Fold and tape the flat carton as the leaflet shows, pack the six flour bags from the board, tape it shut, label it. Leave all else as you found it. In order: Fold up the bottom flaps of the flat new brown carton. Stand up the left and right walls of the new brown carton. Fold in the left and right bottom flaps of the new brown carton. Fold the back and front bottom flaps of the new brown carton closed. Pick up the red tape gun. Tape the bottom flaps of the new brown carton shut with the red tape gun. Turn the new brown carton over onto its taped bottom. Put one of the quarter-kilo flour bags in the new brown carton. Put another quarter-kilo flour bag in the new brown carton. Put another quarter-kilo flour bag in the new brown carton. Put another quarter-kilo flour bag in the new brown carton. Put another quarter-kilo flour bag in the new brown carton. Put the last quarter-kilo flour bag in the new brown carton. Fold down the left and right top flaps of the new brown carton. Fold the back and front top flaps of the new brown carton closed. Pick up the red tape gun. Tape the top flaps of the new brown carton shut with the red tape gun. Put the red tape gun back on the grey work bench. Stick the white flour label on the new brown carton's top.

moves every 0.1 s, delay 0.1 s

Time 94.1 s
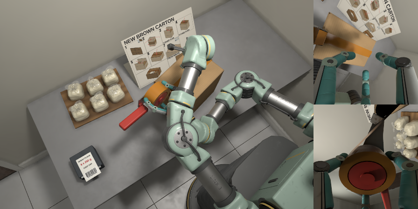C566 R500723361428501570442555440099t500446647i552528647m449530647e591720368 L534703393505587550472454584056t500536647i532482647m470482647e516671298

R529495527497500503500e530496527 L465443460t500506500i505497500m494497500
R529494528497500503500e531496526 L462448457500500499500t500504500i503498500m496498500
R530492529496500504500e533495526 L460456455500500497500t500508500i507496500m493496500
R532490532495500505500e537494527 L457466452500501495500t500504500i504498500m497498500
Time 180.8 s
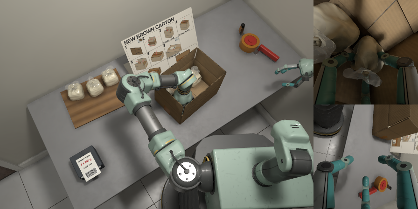C566 R651759401436577509474468591066t500459647i536521647m465520646e707699328 L530794376499599486589507544050t500539647i530481646m478487646e474705355

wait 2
L499499499t500490498i491507497m508505497
Lt500495499i497503499m499500499
Lt500502500i505499500m489495501
Lt500504500i507498500m485493501
Li507498500m487494500
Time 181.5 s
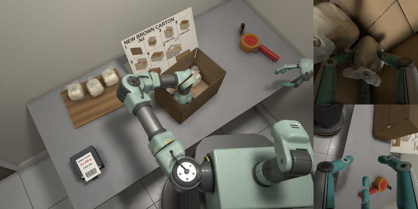C566 R651759401436577509474468591066t500459647i536521647m465520646e707699328 L530794376499599486589507544058t500542647i532480647m473483646e474705355

Lm490496500
Li504499500m496498500
Lm501500500
L499498498t500498499m502501500
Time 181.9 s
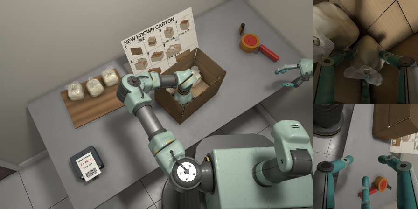C566 R651759401436577509474468591066t500459647i536521647m465520646e707699328 L530794376499599486589507544073t500545647i538478647m460477647e474705355

L499495499
L499489499
L500482500
L500473501i499500500
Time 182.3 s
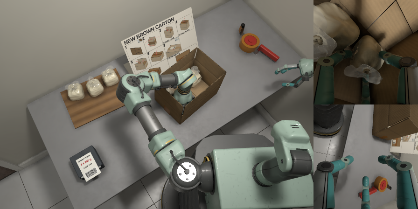C566 R651759401436577509474468591066t500459647i536521647m465520646e707699328 L530793376499599486589508544072t500544646i539478646m462478647e474705355

L500465502
L501457503
L502450504t500500501
L502443506
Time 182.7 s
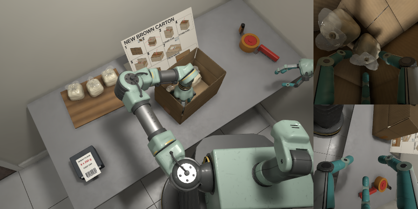C566 R651759401436577509474468591066t500459647i536521647m465520646e707699328 L531782377499599486589507544071t500543646i538478647m462478647e473699355

L503438508
L503433510t500501500
L504429511
L501429509500499500500t500508500i506497500m494497500
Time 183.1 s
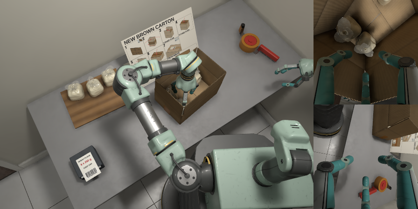C566 R651759401436577509474468591066t500459647i536521647m465520646e707699328 L532764380499599486589507544071t500543647i538478647m462478647e473688354

L497434506500495501500m494496500
L488445502500489502500i505497500
L478459499501482503500t500509500i508495500m491495500
L468472496502475504500
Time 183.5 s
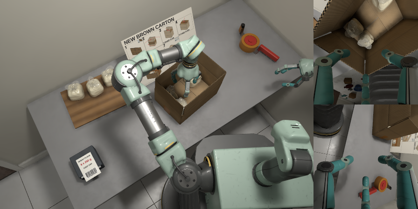C566 R651759401436577509474468591066t500459647i536521647m465520646e707699328 L531744382498599486586508550085t500551647i544475647m457475647e474675351

L460485493502468505500
L455493491502464506500
L452497491503462507500i501499500
L451498490503461507500
